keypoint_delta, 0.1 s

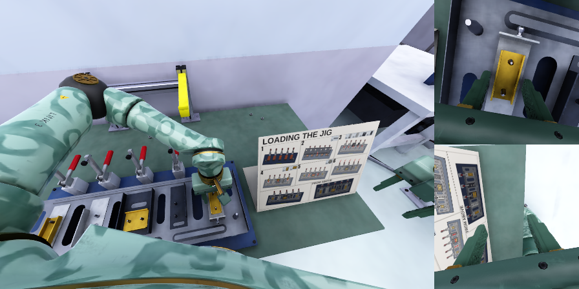R 454 379 116, 1 100 -1, 36 -1 -93, 62. L -10 496 159, 6 98 -19, -98 2 -19, 48. Base. Head 10 52. Camera 593, 0 79 62, 100 0 0

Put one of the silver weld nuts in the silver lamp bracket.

R500500500 L494470507503501500502501505 B500500500
